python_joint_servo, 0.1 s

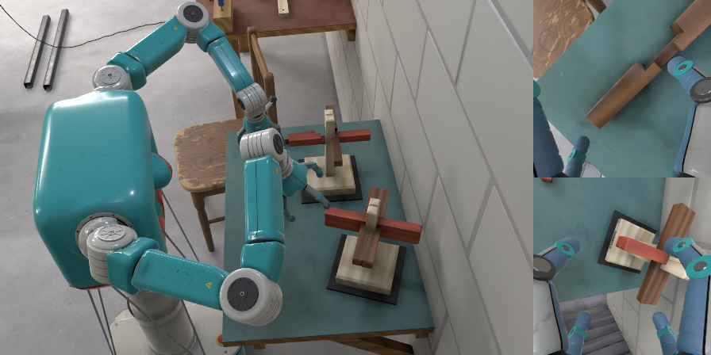R joints 81 57 -44 116 82 -100 124, 467 -182 309, 40 10 -91, 59 -78 18, 105, tips 0 -59 123, 59 0 124, 0 59 123, -59 0 123. L joints 86 63 -102 112 -102 71 65, 430 307 45, 7 21 -97, 100 -8 5, 112, tips 0 63 123, 96 0 108, 0 -63 123, -95 0 109. Torso joints 410. Base. Camera 303 -964 1252, 7 67 -74, 98 -19 -8
right.servo_j([1.421, 0.991, -0.776, 2.024, 1.429, -1.747, 2.160])
right.gripper.move(0.105)
right.move_thumb(0.000, -0.059, 0.123)
right.move_index(0.059, 0.000, 0.124)
right.move_middle(0.000, 0.059, 0.123)
right.move_ring(-0.059, 0.000, 0.123)
left.servo_j([1.501, 1.103, -1.778, 1.962, -1.785, 1.235, 1.140])
left.gripper.move(0.112)
left.move_thumb(0.000, 0.063, 0.123)
left.move_index(0.096, 0.000, 0.108)
left.move_middle(0.000, -0.063, 0.123)
left.move_ring(-0.095, 0.000, 0.109)
torso.move(0.410)
base.move(0.000, 0.000, 0.000)

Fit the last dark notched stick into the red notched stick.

right.move_index(0.059, 0.000, 0.123)
left.servo_j([1.480, 1.093, -1.784, 1.945, -1.805, 1.219, 1.138])
left.move_ring(-0.097, 0.000, 0.108)
